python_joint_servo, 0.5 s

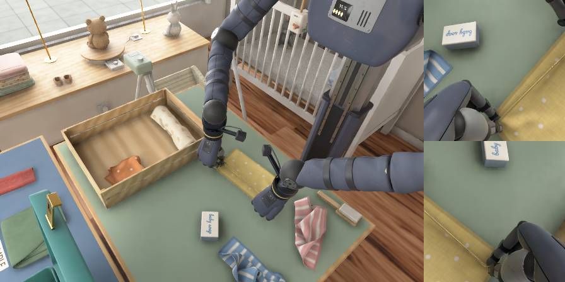R joints 25 27 -56 86 36 -74 39, 413 -122 825, -53 -1 -85, 84 14 -52, 0, tips 9 40 124, 17 48 125, 7 45 63, -10 43 56, -22 42 51. L joints 61 29 -113 86 61 -42 63, 404 86 824, -53 -7 -85, -83 23 50, 0, tips 12 -41 125, 17 -51 125, 6 -45 63, -10 -43 56, -22 -41 51. Torso joints 878. Base. Camera 872 328 1604, -46 -51 -72, -76 65 3
right.servo_j([0.444, 0.468, -0.982, 1.493, 0.629, -1.292, 0.676])
right.gripper.move(0.000)
right.move_thumb(0.009, 0.040, 0.124)
right.move_index(0.017, 0.048, 0.125)
right.move_middle(0.007, 0.045, 0.063)
right.move_ring(-0.010, 0.043, 0.056)
right.move_little(-0.022, 0.042, 0.051)
left.servo_j([1.069, 0.499, -1.973, 1.493, 1.066, -0.730, 1.105])
left.gripper.move(0.000)
left.move_thumb(0.012, -0.041, 0.125)
left.move_index(0.017, -0.051, 0.125)
left.move_middle(0.006, -0.045, 0.063)
left.move_ring(-0.010, -0.043, 0.056)
left.move_little(-0.022, -0.041, 0.051)
torso.move(0.878)
base.move(0.000, 0.000, 0.000)

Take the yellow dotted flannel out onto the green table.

right.servo_j([0.449, 0.465, -0.980, 1.483, 0.632, -1.289, 0.670])
right.move_thumb(0.017, 0.059, 0.117)
right.move_index(0.021, 0.030, 0.116)
right.move_ring(-0.010, 0.043, 0.055)
right.move_little(-0.021, 0.041, 0.052)
left.servo_j([1.069, 0.495, -1.971, 1.479, 1.082, -0.728, 1.087])
left.move_thumb(0.017, -0.062, 0.118)
left.move_index(0.021, -0.031, 0.116)
left.move_ring(-0.011, -0.043, 0.056)
left.move_little(-0.021, -0.041, 0.051)
